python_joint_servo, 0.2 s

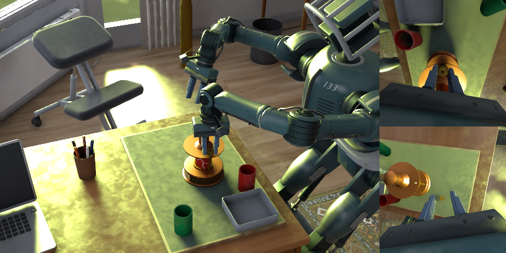R joints 91 56 -70 113 -94 90 35, 476 -210 955, 36 15 -92, 38 -93 -1, 36. L joints 107 11 -103 76 -71 85 -40, 500 10 896, 0 0 -100, 98 -22 0, 24. Torso joints 262. Base. Camera 1007 1242 1973, -27 -76 -59, -94 34 0
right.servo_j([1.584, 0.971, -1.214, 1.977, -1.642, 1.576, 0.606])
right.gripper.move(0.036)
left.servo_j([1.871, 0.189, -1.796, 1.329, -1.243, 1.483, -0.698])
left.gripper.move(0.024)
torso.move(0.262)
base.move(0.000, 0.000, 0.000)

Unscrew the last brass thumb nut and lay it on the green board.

left.servo_j([1.904, 0.180, -1.847, 1.330, -1.199, 1.450, -0.229])
left.gripper.move(0.016)
